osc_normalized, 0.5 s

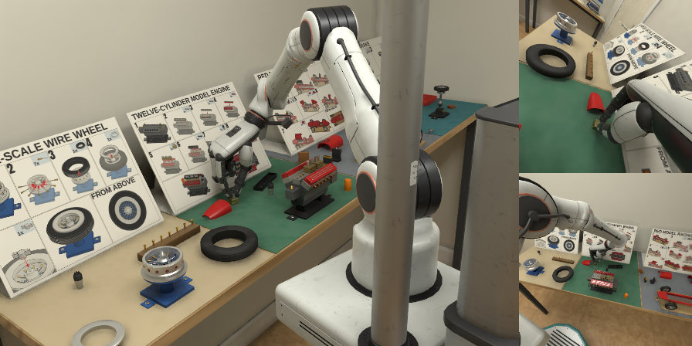R 668 -53 37, 1 6 -100, 18 98 6, 0, tips 22 56 176, 24 77 178, 9 62 94, -13 58 84, -30 58 76. Base. Camera -469 675 641, 75 -54 -38, -60 -80 -5

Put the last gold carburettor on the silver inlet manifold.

[-0.042, -0.024, 0.300, 0.002, 0.002, -0.251, 0.99, -0.001, 0.007, 0.000, -0.001, -0.018, -0.007, 0.001, 0.014, -0.024, -0.003, 0.013, -0.018, -0.003, 0.009, -0.013, 0.000, 0.000, 0.000]
